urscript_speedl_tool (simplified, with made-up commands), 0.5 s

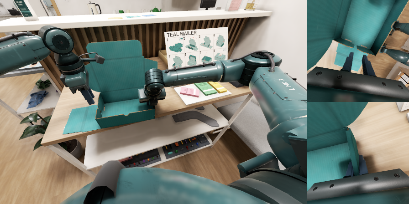R -16 397 407, -10 90 42, 97 0 23, 9. L -245 298 329, 4 100 1, 38 -1 -92, 27. Base. Head -18 44. Camera 1237, 0 69 72, 100 0 0

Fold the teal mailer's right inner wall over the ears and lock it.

right: speedl(in_tool([-0.004, -0.004, -0.002, 0.01, 0.00, -0.03]), a=5)
right: rq_move(255)
left: speedl(in_tool([-0.064, 0.045, -0.015, -0.08, 0.19, -0.67]), a=5)
left: rq_move(192)
set_base([0.000, 0.000, 0.000])
set_head([0.00, 0.00])
